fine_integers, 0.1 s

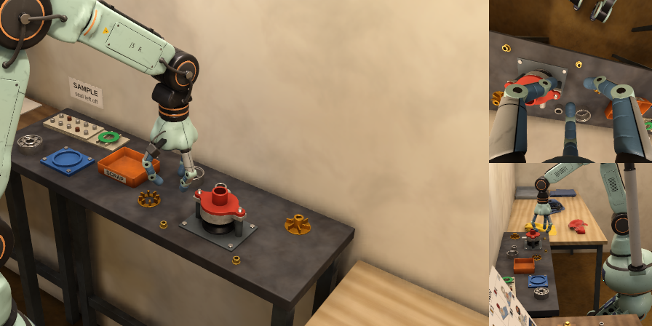R 393 1 128, 0 0 -100, 7 100 0, 48, tips 0 -32 147, 27 16 146, -28 16 146. Base. Camera -273 -872 855, 60 60 -53, 73 -68 5
39344,105,12779,1113,31396,-73,4769,0,-3193,14662,2733,1592,14641,-2772,1594,14640,0,0,0

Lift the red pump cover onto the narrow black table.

42830,-2939,14750,3127,31324,-84,4865,0,-3234,14626,2777,1626,14599,-2801,1597,14635,-20,8,0
